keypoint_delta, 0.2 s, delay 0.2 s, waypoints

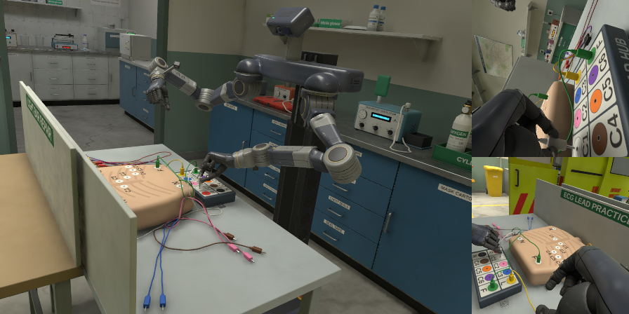R -264 332 1524, 44 85 -30, -25 -21 -95, 11, tips 15 28 124, 15 65 125, 7 44 74, -10 40 66, -21 39 59. L -72 510 1218, -63 71 -30, 72 39 -58, 0, tips 6 -35 123, 17 -55 126, 6 -45 63, -10 -43 56, -22 -42 51. Base. Camera 590, 3 33 94, 100 -10 0

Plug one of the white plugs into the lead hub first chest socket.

R500500500500501505498499497t500500500i500500500m500500500r500500500l500500500 L500506500497499502503503497t505489497i501512495m500500500r500500500l501501501 B500500500
